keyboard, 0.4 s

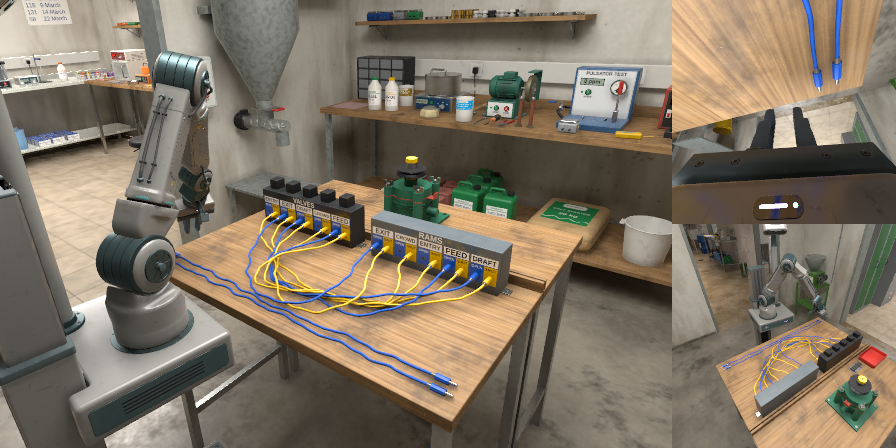R -463 577 1295, -30 87 40, -81 -1 -59, 23. Base. Camera 664, -1 41 91, 100 4 0

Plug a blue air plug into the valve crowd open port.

> a43 f25 s22 q12
